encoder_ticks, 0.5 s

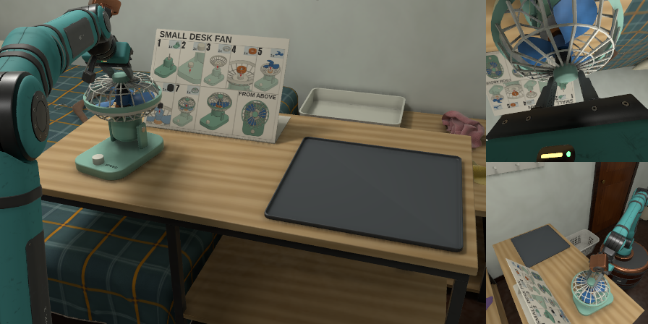R joints -31 14 83 -10 41 15, 838 428 1014, 63 23 -74, -35 94 0, 41. Base. Camera -206 -525 1506, 76 43 -49, 48 -88 -2
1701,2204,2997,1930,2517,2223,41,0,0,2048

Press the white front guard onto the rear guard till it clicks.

1701,2203,2995,1932,2515,2222,64,0,0,2048
